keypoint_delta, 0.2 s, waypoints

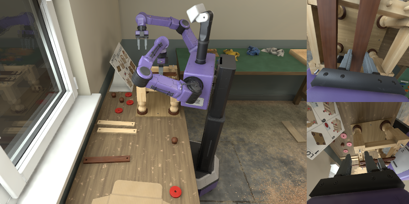R -83 556 1428, 1 90 -43, 100 0 3, 40. L 49 648 1207, 0 100 0, 1 0 100, 35. Base. Camera 897, 0 60 80, 100 0 0

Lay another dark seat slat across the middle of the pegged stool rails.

R501500500 L500506500500500485500500515 B500500500
